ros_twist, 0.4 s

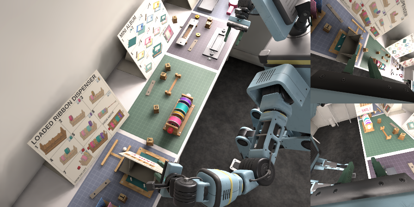R 403 -64 151, -11 82 -56, 99 14 0, 52. L 313 754 216, 66 -30 -69, 23 -79 56, 35. Base. Camera 104 1071 1235, 32 -45 -84, -83 -56 -1

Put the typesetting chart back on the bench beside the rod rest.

right_twist: {linear: {x: 0.000, y: 0.000, z: 0.000}, angular: {x: 0.00, y: 0.00, z: 0.00}}
right_gripper: {position: 0.052}
left_twist: {linear: {x: -0.011, y: 0.023, z: -0.079}, angular: {x: 0.19, y: -0.19, z: -0.19}}
left_gripper: {position: 0.036}
cmd_vel: {linear: {x: 0.000, y: 0.000}, angular: {z: 0.000}}
